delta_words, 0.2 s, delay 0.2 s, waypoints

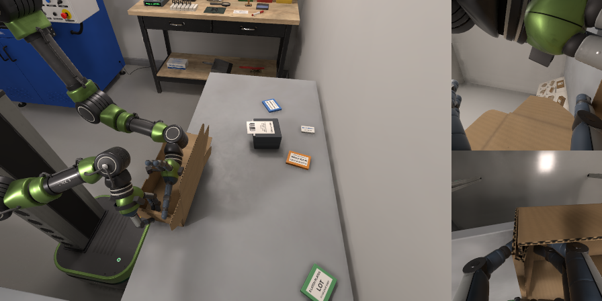R -245 720 349, 36 93 8, 15 -15 98, 20, tips 0 -19 144, 12 20 145, -12 16 145. L -196 583 343, -10 -32 -94, 6 94 -33, 126, tips 0 88 139, 12 -101 129, -12 -101 129. Base. Camera 753, 0 75 66, 100 0 0

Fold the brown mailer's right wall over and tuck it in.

R right 1 near 1 tipaway 0 close 17t500520491i500485494m500486494 L left 1 down 8 away 1 tipaway 1t500518480i500499499m500499499 B500501500
